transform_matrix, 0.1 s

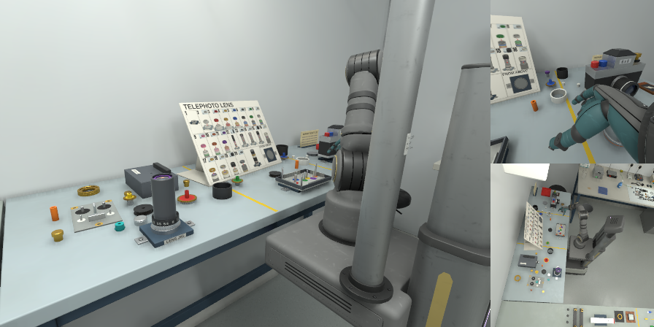R 325 -327 76, 44 55 -70, 78 -63 0, 49, tips 13 -2 105, 13 81 106, 5 37 63. Base. Camera -226 589 314, 74 -62 -27, -64 -77 2
matrix: 0.443 0.780 0.442 0.325 0.548 -0.626 0.555 -0.327 0.709 -0.003 -0.705 0.076; gripper: 0.049; thumb: 0.013 -0.002 0.105; index: 0.013 0.081 0.106; middle: 0.005 0.037 0.063
base: 0.000 0.000 0.000

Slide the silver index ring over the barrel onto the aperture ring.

matrix: 0.545 0.636 0.547 0.302 0.453 -0.772 0.446 -0.391 0.706 0.005 -0.708 0.065; gripper: 0.048; thumb: 0.014 -0.002 0.105
